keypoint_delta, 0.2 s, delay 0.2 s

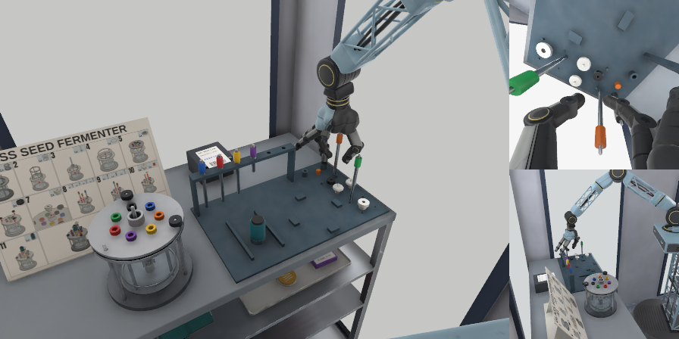R 244 574 884, 13 99 10, -83 5 56, 32, tips 0 -28 176, 30 125 157, 0 26 178, -30 125 157. Camera 690, -1 58 82, 100 1 0

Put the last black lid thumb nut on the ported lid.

R492540503503500498496500504t500500500i500500500m500500500r500500500
